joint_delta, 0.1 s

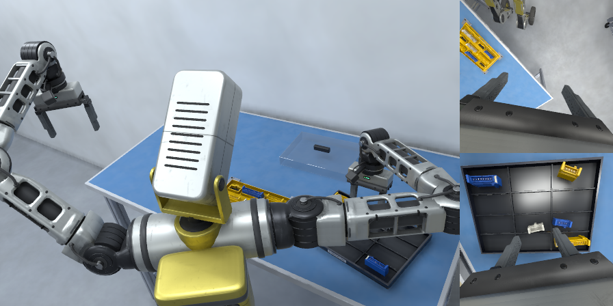R joints 85 99 -86 117 -81 94 -123, 277 -423 78, -13 12 -98, 63 78 1, 65. L joints 170 42 -139 78 -43 116 -158, 346 328 439, 0 0 -100, 0 100 0, 110. Torso joints 383. Base. Camera -566 -152 927, 82 8 -57, -2 -99 -17

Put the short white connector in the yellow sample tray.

R509499481501493495499500 L500502500504499498501500 T502 B500500500
